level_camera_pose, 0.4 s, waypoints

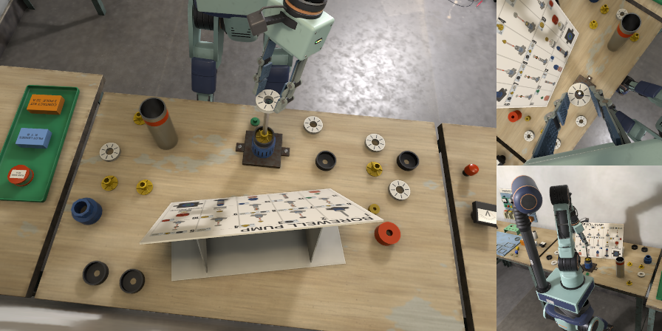R 52 536 391, -20 96 -19, -70 -1 72, 47. Base. Camera 784, 1 92 40, 100 -1 0
R513634348480596481430499572047 B500500500

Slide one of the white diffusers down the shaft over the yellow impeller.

R513651348480596481430499571043
